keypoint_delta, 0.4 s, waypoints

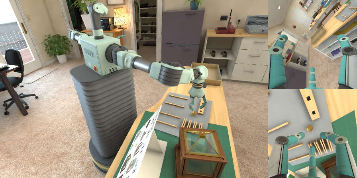R 355 635 772, 5 100 -2, 15 -2 -99, 50, tips 0 -33 146, 28 17 147, -28 16 147. L -139 406 1540, 95 13 -29, -31 36 -88, 142, tips 0 82 147, 71 -41 147, -71 -41 147. Base. Camera 740, -4 52 85, 100 7 0

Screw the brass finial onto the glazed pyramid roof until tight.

R509514514488499508491502499t500500500i500500500m499501500 L499500500501500499501499499 B500500500
